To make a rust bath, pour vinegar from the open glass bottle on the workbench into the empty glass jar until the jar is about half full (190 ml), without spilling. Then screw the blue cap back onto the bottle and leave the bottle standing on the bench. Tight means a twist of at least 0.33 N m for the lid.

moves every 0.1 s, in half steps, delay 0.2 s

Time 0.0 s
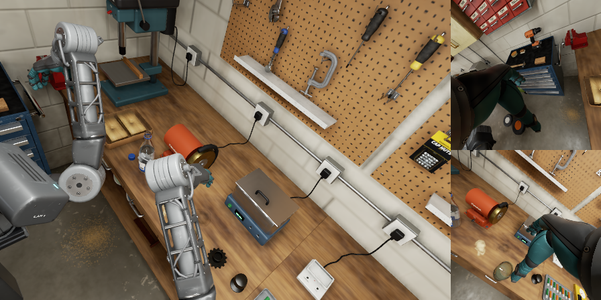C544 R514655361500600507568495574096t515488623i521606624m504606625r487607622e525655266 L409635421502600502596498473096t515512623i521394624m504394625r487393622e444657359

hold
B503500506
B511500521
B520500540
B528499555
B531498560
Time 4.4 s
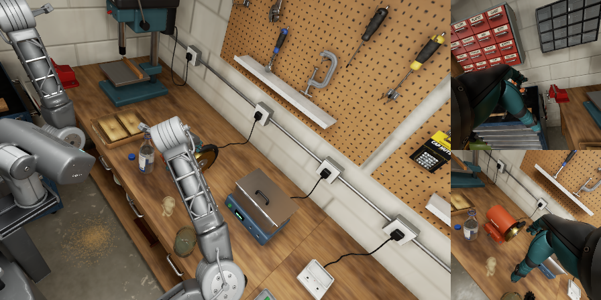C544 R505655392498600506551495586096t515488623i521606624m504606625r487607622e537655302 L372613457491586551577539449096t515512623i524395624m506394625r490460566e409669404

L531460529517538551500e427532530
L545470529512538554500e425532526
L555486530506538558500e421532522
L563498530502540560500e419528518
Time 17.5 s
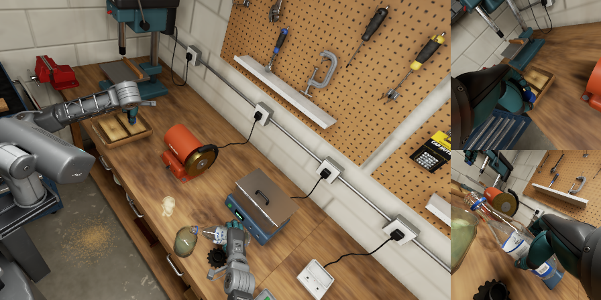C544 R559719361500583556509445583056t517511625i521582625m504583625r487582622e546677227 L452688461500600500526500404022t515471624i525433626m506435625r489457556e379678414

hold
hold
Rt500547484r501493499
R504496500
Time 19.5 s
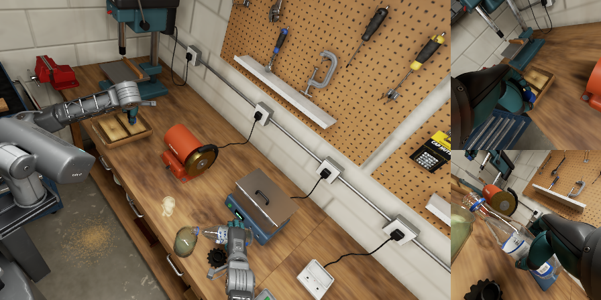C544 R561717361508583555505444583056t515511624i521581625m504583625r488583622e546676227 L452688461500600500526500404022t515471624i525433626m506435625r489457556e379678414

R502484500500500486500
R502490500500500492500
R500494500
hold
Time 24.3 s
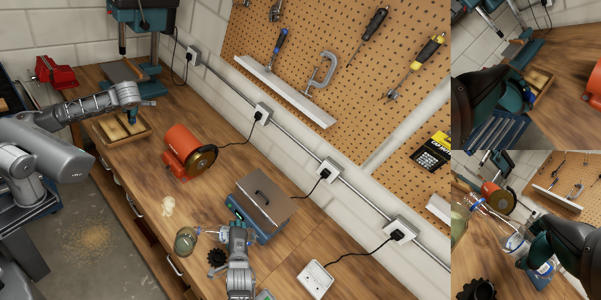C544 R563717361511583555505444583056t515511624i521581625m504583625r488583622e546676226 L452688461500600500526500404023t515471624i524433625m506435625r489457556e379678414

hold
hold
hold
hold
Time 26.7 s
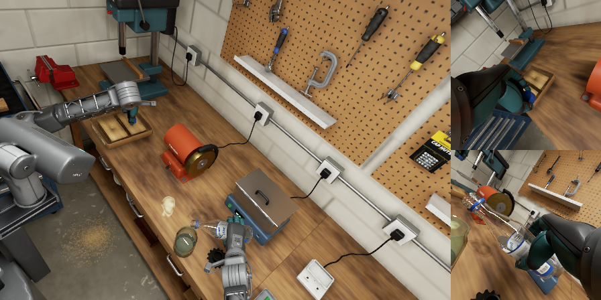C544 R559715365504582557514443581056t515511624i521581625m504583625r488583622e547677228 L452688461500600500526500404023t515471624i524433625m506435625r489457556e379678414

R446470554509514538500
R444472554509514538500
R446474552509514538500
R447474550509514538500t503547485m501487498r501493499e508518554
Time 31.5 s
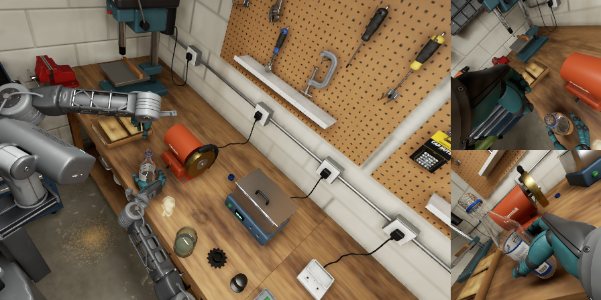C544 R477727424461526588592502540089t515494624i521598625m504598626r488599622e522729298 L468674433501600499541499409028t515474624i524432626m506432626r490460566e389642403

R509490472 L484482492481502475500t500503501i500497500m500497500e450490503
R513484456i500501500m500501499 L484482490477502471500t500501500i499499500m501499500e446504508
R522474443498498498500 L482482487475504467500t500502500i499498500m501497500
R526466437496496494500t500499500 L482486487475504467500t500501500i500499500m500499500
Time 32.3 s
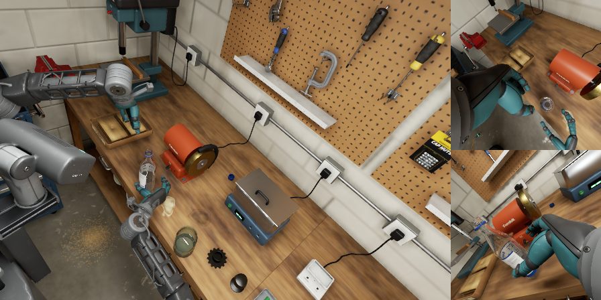C544 R482719408460532586591498542090t515494624i521599625m504599625r488600622e532725288 L463668429534590471530461413037t514479624i524427626m506427626r490460566e370643406

R525444471479482471500t500499500i500502500m500502500r500502500e546420487 L482488487475504467500t500503500i500497500m500497500
R525444471479482471500i500501500r500501500e542416487 L482486487473504467500t500501500i500499500m500499500
R525444471479482469500t500498499i500502500m500502500r500502500 L484486488475504469500t500502500i500498500m500497500
R523444471479482469500t500499500i500501500m500501500r500501500 L484488490477504471500t500501500m500499500
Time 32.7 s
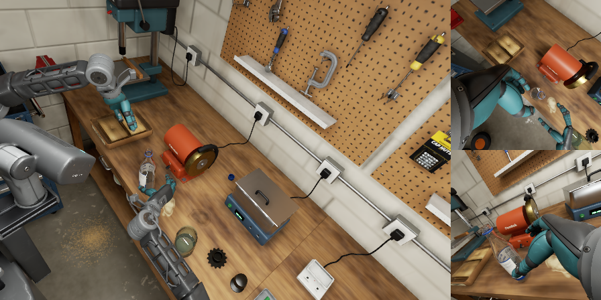C544 R487709401459550576584488553092t515493624i521601625m504601625r488601622e542712284 L460664426551573455516440421041t515481624i524425626m506425625r490460566e359649408

R523446473479482469500t500498500i500501500m500502501r500502500 L488490490481502475500t500502500i500498500m500498500
R523446473479484471500t500500501i500499500m500500501r499500500 L492494492485502480500e472516497
R521448475481484473500t500499500i500501500m500502500r500502500 L494494496490502488500
R519454477483486475500m500501500r500501500 L496498500
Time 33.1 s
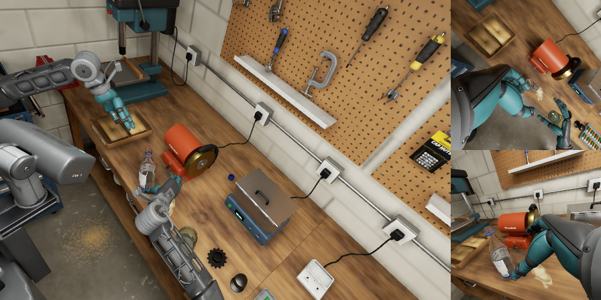C544 R492699395463569562573480565096t515491624i521603625m504603625r488603622e548696281 L458661423562555444502427432045t515483624i524423626m506423625r490460566e351656408

R515466482487488480500t500498500i500502500m500502500r500502500
R510476488490492486500
R506488494494496494500
hold
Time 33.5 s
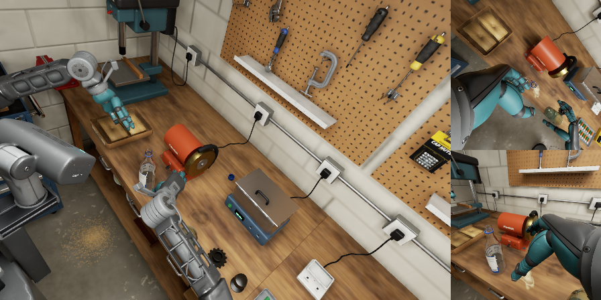C544 R496691390470581551564477574096t515489623i521603625m504604626r488605622e550686279 L458661423563551442499425434046t515483624i524423626m507423625r490460566e348657408

R500498500
hold
R500500500
hold
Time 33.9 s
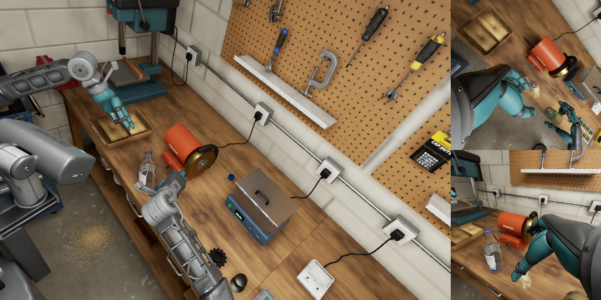C544 R496689389470582549563478575096t515489623i521602625m504605626r487605622e550684279 L458661423563551442499425434046t515483624i524423626m506423625r490460566e348657408

hold
hold
R500502500
hold
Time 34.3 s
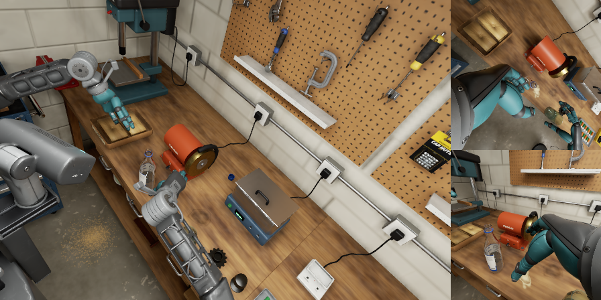C544 R496690389470582549563478575096t515489623i521602625m504605626r487605622e550684279 L458661423563551442499425434046t515483624i524423626m506423625r490460566e348657408

hold
hold
hold
Ri499502499m499492500r500497500
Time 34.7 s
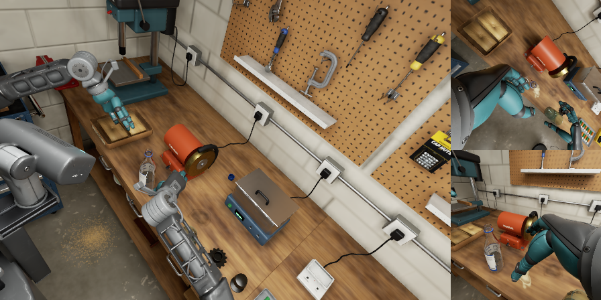C544 R496690389470582549563478575096t515489623i521602625m504605626r487605622e550684279 L458661423563551442499425434046t515483624i524423626m506423625r490460566e348657408

Rt500499500i497503499m500465492r500475499
Ri495504498m501445470r501446482
Rm502454453r502444457
Rt500499500i497502499m502478461r503466452
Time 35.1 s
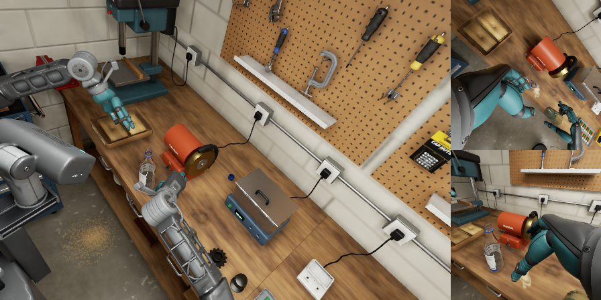C544 R496690389470582549563478575080t515489623i518603625m504566614r488573618e550684279 L458661423563551442499425434046t515483624i524423626m506423625r490460566e348657408

Rr502490468
Rm500499494
Rr500500494
Rm500500499 B502500500
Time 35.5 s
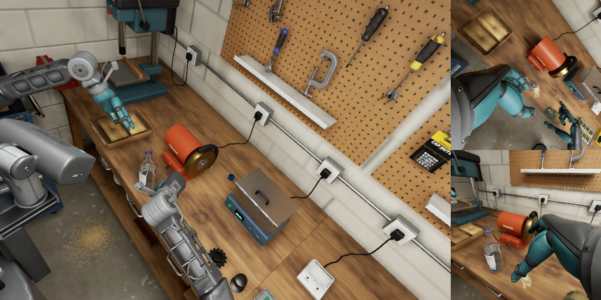C544 R496690389470582549563478575071t515488623i515605624m506544576r490540571e550684279 L458661423563551442499425434046t515483624i524423626m507423625r490460566e348657408

B510498500
B525494500
B541490501
B551489501
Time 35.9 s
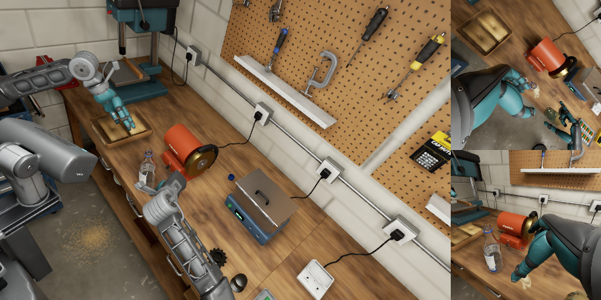C544 R498690391470582549563478575071t515488623i515605624m506544574r490540566e551684280 L459661424563551442499425434046t515483624i524423626m506423625r490460566e349657408

B553489501
R498500500 B546489500
L500500498 B532492500
B514497500
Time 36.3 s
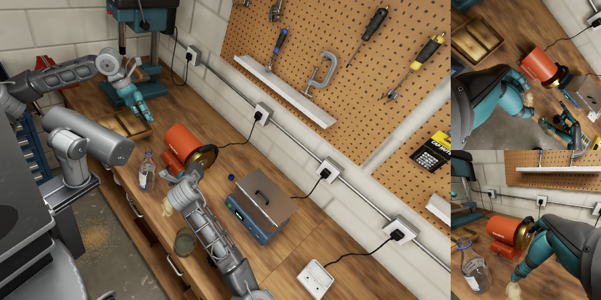C544 R515690406470582549563478575071t515488623i515605624m506544574r490540566e569684296 L476661439563551442499425434046t515483624i524423626m506423625r490460566e367657424

hold
hold
hold
hold
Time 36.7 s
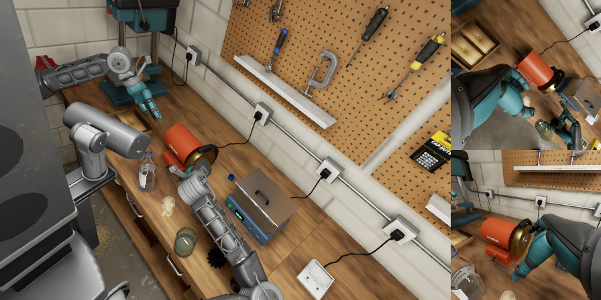C544 R517690408470582549563478575071t515488623i515605624m506544574r490540566e572684299 L479661441563551442499425434046t515483624i524423626m506423625r490460566e370657426

hold
R506502504498498498500
R514504508496496494500t500502501i500498501
R524508515492494488500
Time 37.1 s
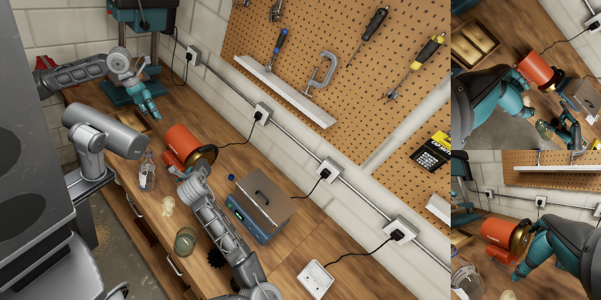C544 R517690408470582549563478575071t515488623i515605624m506544574r490540566e572684298 L479661441563551442499425434046t515483624i524423626m506423625r490460566e369657426

R531510521488490484500t500504501i500496501
R541512527485488480500t500505501i500495501
R545514529485488478500t500514503i500487503m500500498r500501498
R545514531485486476500t500505502i500494502m500500499r500501499
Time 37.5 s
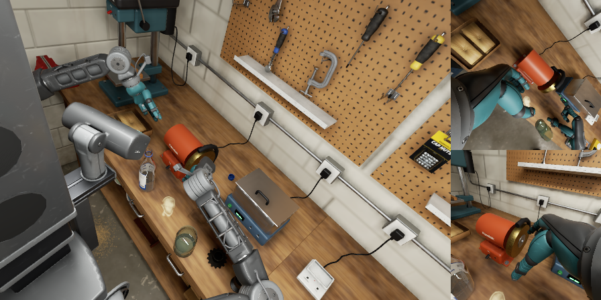C544 R523692411475587542557478579066t515491624i515601625m506544574r490540566e571683299 L479661441563551442499425434046t515483624i524423626m506423625r490460566e370657426

R545516531485486476500t501515503i501484502m500500497r500501498
R547516531483486475500t500497498i500503498m500500501r500500501
R547516529483488475500t500500498i500506498e493482524
R547516529485488476500t500494498i500507498e491480524 Le500500500
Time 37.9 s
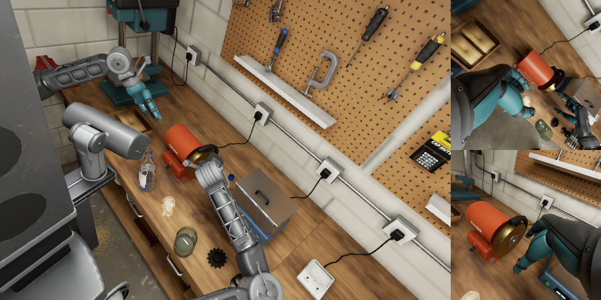C544 R533695417487595529545479587045t515504627i516586628m506544572r490541565e570681303 L479661441563551442499425434046t515483624i524423626m506423625r490460566e370657426

R545516529485488476500t500499499i500499499
R545518531485486478500t500502499i500497499
R545516531485486478500i500496500
R547520531485488476500t500504500i500495500
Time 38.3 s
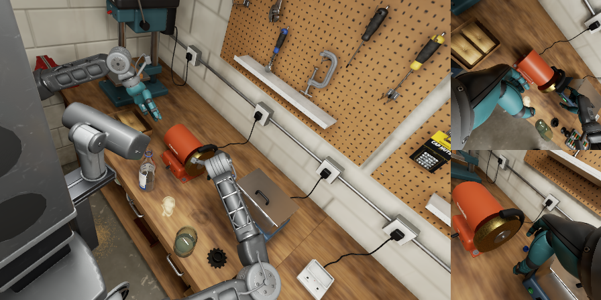C544 R543699422501599517534484593052t515500625i515592625m506544574r490541566e569677308 L479661441563551442499425434046t515483624i524423626m506423625r490460566e370657426

R545524533485488476500t500506500i500494500
R545536541485488478500i500495500
R545550547487488480500t500505500i500495500
R546566555489490482500t500504500
